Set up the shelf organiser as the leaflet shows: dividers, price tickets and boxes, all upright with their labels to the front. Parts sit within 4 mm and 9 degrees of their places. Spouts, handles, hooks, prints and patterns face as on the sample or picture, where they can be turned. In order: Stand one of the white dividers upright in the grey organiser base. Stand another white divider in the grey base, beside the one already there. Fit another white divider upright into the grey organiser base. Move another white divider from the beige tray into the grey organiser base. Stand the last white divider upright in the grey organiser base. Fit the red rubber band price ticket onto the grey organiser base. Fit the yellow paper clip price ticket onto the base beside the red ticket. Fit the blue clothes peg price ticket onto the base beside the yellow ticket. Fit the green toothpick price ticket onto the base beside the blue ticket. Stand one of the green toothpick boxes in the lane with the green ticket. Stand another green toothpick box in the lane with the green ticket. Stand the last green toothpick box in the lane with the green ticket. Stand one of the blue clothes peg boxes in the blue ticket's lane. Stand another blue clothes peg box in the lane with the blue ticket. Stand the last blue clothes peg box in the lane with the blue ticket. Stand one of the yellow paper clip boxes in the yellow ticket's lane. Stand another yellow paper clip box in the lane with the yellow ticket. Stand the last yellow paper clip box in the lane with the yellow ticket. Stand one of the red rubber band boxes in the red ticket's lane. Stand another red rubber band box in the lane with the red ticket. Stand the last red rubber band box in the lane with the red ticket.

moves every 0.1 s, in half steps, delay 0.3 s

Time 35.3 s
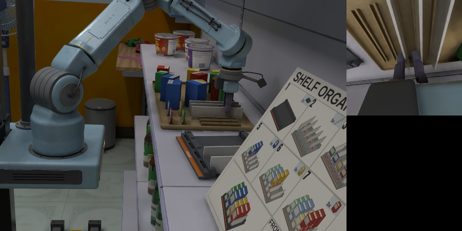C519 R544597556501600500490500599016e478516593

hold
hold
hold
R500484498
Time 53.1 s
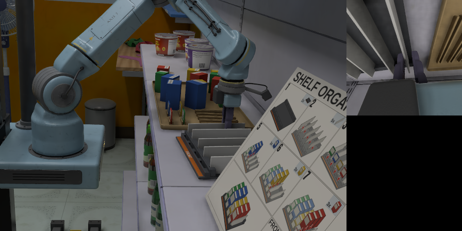C519 R540596517501600500480500598016e487511569

R501478494500498500500
R496460499500494500500
R488448508500486500500
R469460525500464500500
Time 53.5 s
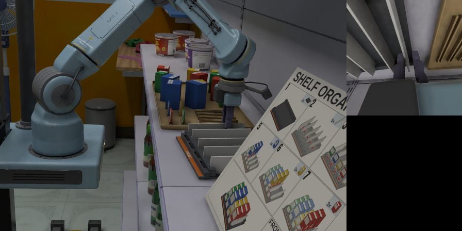C519 R540595516501600500480500598016e487511569

R448482539500440500500
R431494552500422500500
R424498559500412502500
R421502562500406502500
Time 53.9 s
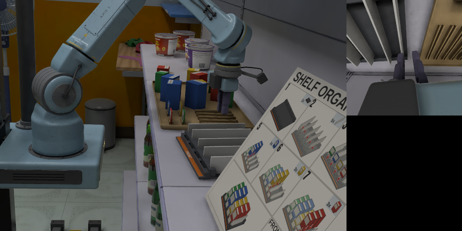C519 R535586520501600500461501592016e479505568

R419506562500404502500
R421518561500408500500
R428530556500416500500
R448522541500438502500
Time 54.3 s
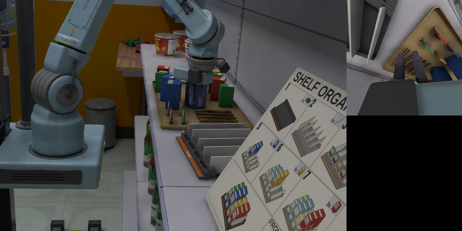C519 R519586533501600500412501548016e460492564

R467508526500462502500
R483502513500482500500
R493500503500494500500
hold
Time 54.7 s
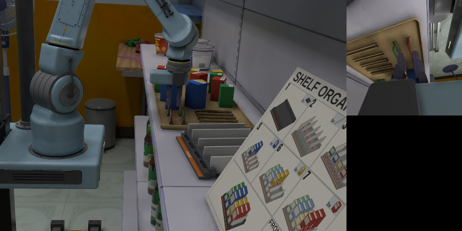C519 R506591543501600500400501496016e446487556

R502500500
R502502500
R500512500
R500524500
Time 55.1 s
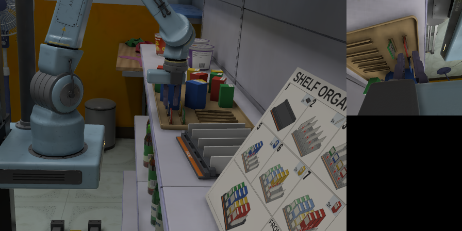C519 R504591544501600500400501490016e444486554

R498528500500502500500
R496528501
R496516499
R500506500
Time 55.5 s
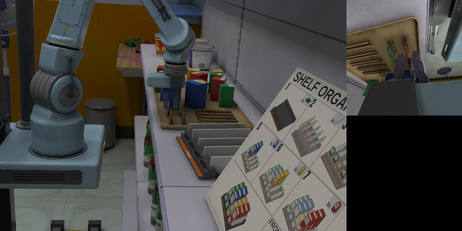C519 R504594544501600500400501491016e446487556

hold
R500500500500500502484
hold
R500500500500500500500
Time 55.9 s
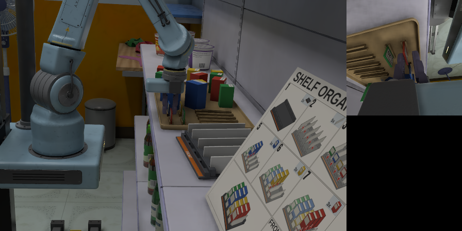C519 R504597544501600500400501491016e449488558

hold
hold
hold
hold
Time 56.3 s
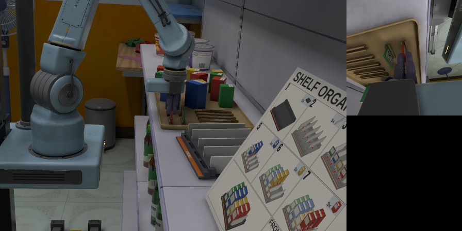C519 R504597544500600500400500491004e449488558

hold
R500484500
R500466498
R502442488
R507430473500498500500
R513442441
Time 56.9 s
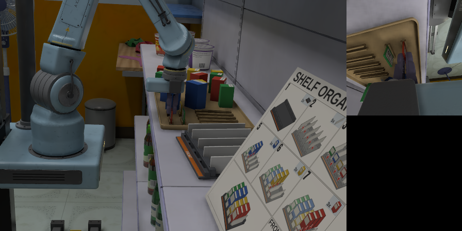C519 R504596544500600500400500491004e448487558

R520464414500496500500
R528484395500496500500
R528496385500496500500
R528502381500496500500
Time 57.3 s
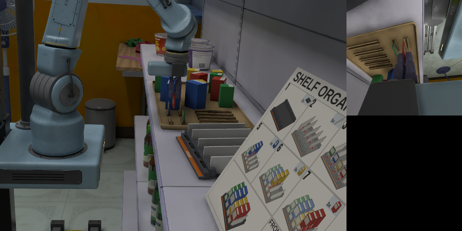C519 R505583537500600500400500490004e440485549

R526502381500496500500
R526502383498494500500e581528483
R528500383498494500500
R528500381498496500500
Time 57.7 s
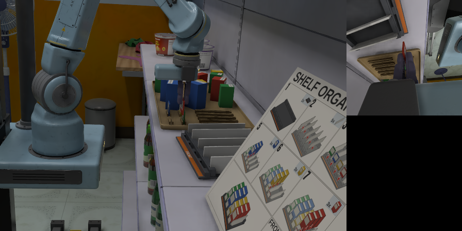C519 R511581513500600500401500487004e452487549

R526502383500496500500
R524502395500496498500
R521504412498496498500
R513518443
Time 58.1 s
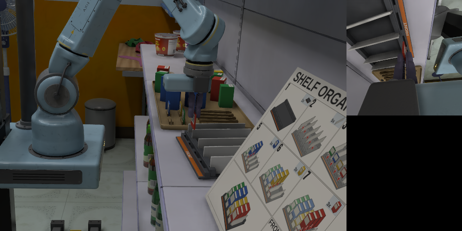C519 R517581487500600500401500483004e469494542

R508536471500498500500
R504542491
R500536498
R500520502
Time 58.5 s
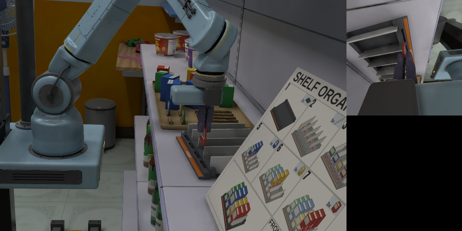C519 R521583468500600500402500481004e479501531

hold
hold
hold
R500506500
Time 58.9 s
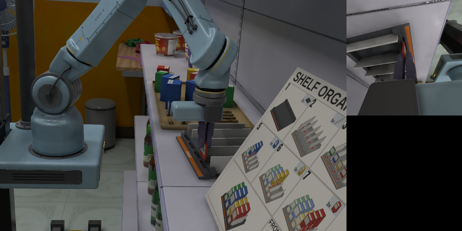C519 R521590467500600500402500480004e483503529

R500512498498500500500
R500518498
R500520500
R500522500
R500518500
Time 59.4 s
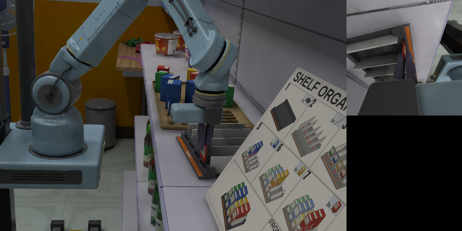C519 R521592467500600499402500480004e483504529

R500510500
hold
hold
R500500500500500500510
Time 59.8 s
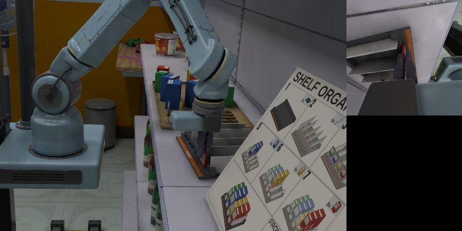C519 R521596467500600499402500480004e485505529

hold
hold
hold
hold
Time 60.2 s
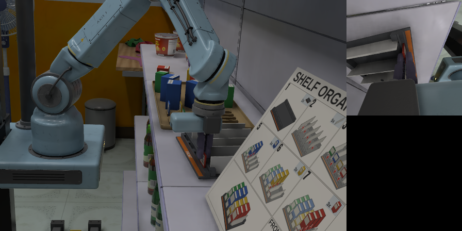C519 R521596467500600499402500480007e485505528

R504492501
R506482503
R502462513
R493448525
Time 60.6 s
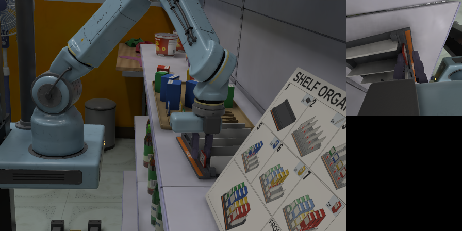C519 R522596467500600499402500480016e485505528

R484456554500502500500
R476478583502504500500
R472490605500504500500e445464565
R472496615500504500500
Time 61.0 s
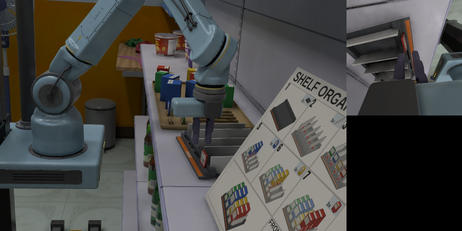C519 R521588471501600499402500480016e481502531

R475500623500504500500
R477500624
R481500623502504502500
R483500621502504502500
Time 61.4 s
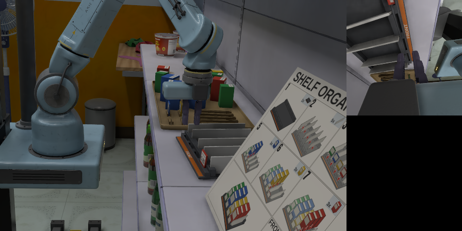C519 R515586494501600499401501483016e469494544

R489500622500504500500
R492500621500504500500
R495500623502504500500
R499502622502504500500
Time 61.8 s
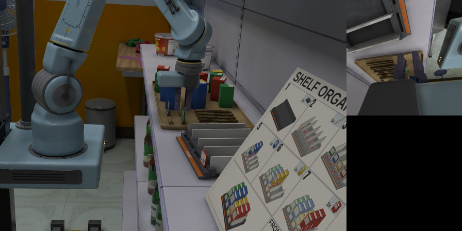C519 R511586521500600499401500486016e454489553

R502516618500504500500e493508550
R506530609500504500500
R505526580
R503514549
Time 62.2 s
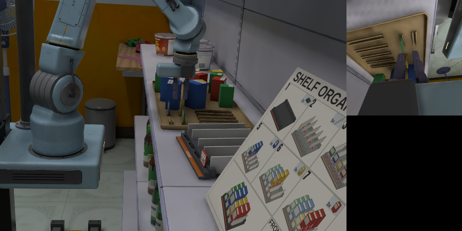C519 R511586547501600500401501489016e446487558

R502504523
hold
R500500498
hold
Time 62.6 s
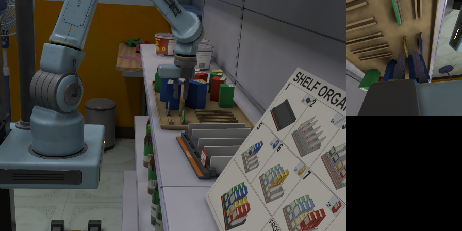C519 R511591563500600500400500491016e447490568

R500502498
R500512498
R500524498
R498530500
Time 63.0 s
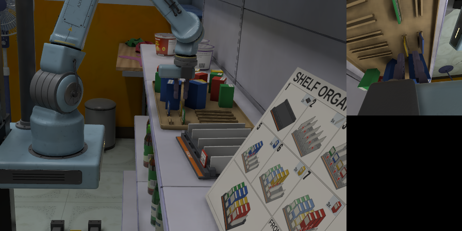C519 R512591563500600500400500491016e447490569

R494528499
R496516499
hold
hold
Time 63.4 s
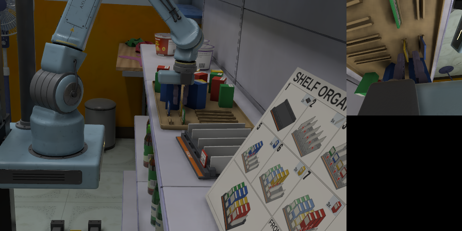C519 R511596563500600500400500491016e450491570

R500500500500500500484
hold
hold
hold
hold
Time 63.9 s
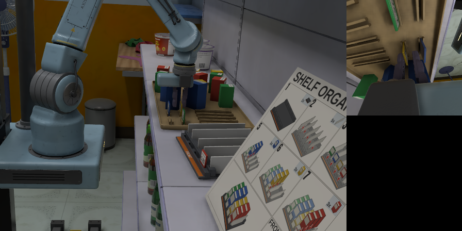C519 R511597562501600500400501491016e451492571

hold
hold
hold
R500484500
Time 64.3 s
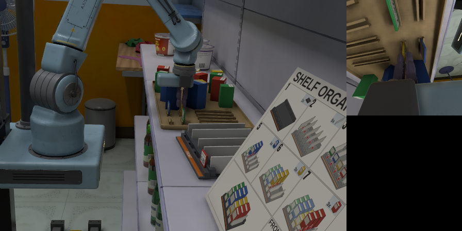C519 R511597562501600500400501491004e451492571

R500464498
R501440486
R504428468
R506442434500498500500
R510466406500496500500
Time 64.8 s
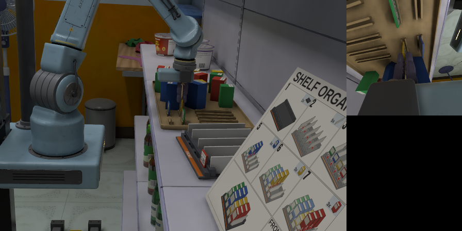C519 R511592562500600500400500490004e449490569

R511488386500496500500
R512496380500496500500
R513500374500496500500
R513502374500496500500
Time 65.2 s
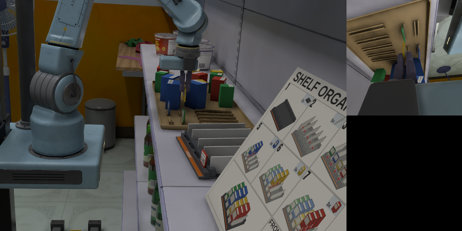C519 R513581546501600500401501488004e444487559

R511502376498496500500
R511500376498496500500
R513500376500494500500e567522470
R513500378
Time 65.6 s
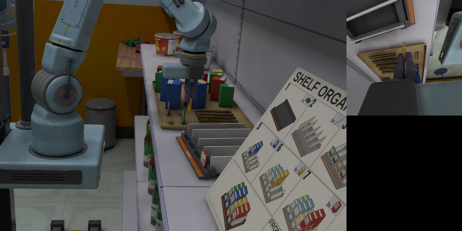C519 R515581519501600501401501485004e452488554

R511502388498496500500
R508504402498496500500
R506518434
R504534466
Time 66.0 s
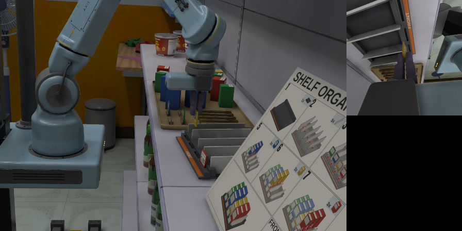C519 R518581492500600500402500482004e466493547

R500540488
R501538496
R500522500
R500506502
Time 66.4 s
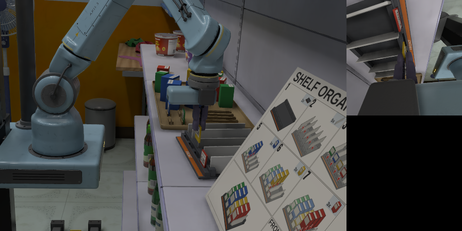C519 R519586480500600500402500481004e475497539

hold
R500500500
R500502500
R500506500500498500500
